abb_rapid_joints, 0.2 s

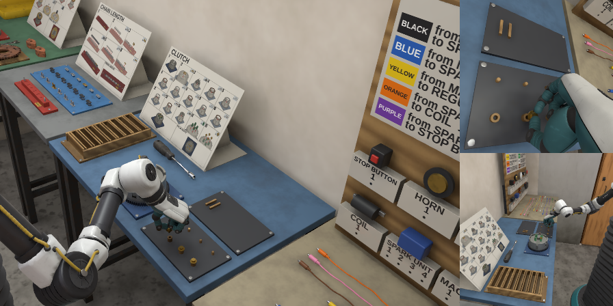R joints -5 39 107 12 -89 71, 375 -471 906, -6 12 -99, 46 -87 -14, 0, tips 18 35 106, 19 55 108, 7 44 64, -10 41 57, -22 41 52. Torso joints 432. Base. Camera -544 -845 1852, 80 20 -57, 28 -96 7
MoveAbsJ [-4.7,39.1,107.0,11.6,-89.1,70.9], vmax, fine, tool0;
g_MoveTo 0.0;
Set_thumb [17.8,34.8,106.4];
Set_index [18.6,55.2,108.0];
Set_middle [6.6,43.6,64.0];
Set_ring [-9.7,41.0,57.1];
Set_little [-21.6,40.6,51.9];
Set_torso [431.7];
Set_base [0.0,0.0,0.0];

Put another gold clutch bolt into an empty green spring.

MoveAbsJ [-4.5,41.5,109.6,16.0,-86.7,62.5], vmax, fine, tool0;
Set_thumb [18.5,41.2,102.9];
Set_index [19.7,48.6,104.4];
Set_middle [6.6,44.0,63.2];
Set_ring [-9.7,41.4,56.6];
Set_little [-21.4,41.0,51.5];
